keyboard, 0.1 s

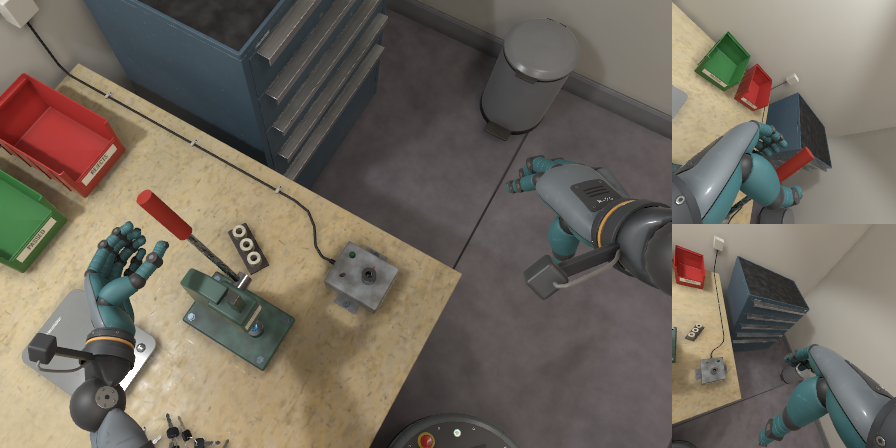R 224 595 224, 0 100 0, -24 0 97, 96, tips 15 -12 123, 21 106 124, 4 106 125, -13 107 122, -28 104 102. L -271 735 262, 53 0 85, 77 -42 -48, 60, tips 15 -10 124, 21 -84 125, 4 -84 125, -13 -85 121, -28 -86 109. Camera 1128, 0 93 36, 100 0 0

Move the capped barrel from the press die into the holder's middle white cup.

L> x1
